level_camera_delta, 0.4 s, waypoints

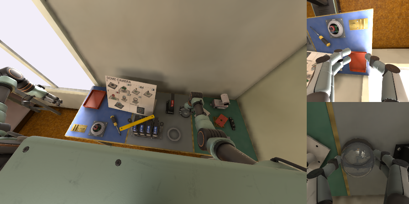R 288 808 389, 0 100 0, -99 0 13, 75, tips 0 -48 145, 12 44 147, -12 44 147. L -635 575 342, 15 99 -1, -96 15 25, 34, tips 0 26 145, 12 -25 146, -12 -25 147. Base. Camera 839, 0 86 52, 100 0 0

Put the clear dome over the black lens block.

R496430496503498500496t500502500i500499500m500499500 L500500500500500500501t500500500i500500500m500500500 B500500500
